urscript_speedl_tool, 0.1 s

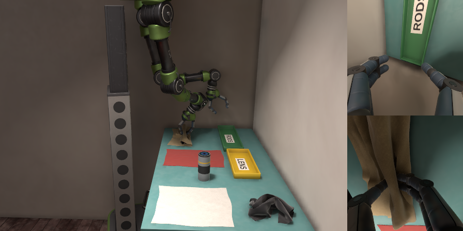R 92 661 1826, -2 100 0, 100 2 -3, 16, tips 0 -41 145, 12 -8 143, -12 -8 143. L 314 524 1914, 50 87 -2, -87 50 5, 69, tips 0 44 145, 12 -42 146, -12 -43 146. Base. Camera 1491, 0 28 96, 100 1 0

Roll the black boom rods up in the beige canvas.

speedl(in_tool([-0.002, 0.001, -0.008, 0.00, 0.00, 0.00]), a=5) # right
rq_move(252) # right
set_thumb([0.000, 0.000, 0.000]) # right
set_index([0.000, 0.051, 0.016]) # right
set_middle([0.000, 0.050, 0.016]) # right
speedl(in_tool([0.000, 0.000, 0.000, 0.00, 0.00, 0.00]), a=5) # left
rq_move(115) # left
set_thumb([0.000, 0.000, 0.000]) # left
set_index([0.000, 0.000, 0.000]) # left
set_middle([0.000, 0.000, 0.000]) # left
set_base([0.000, 0.000, 0.00])
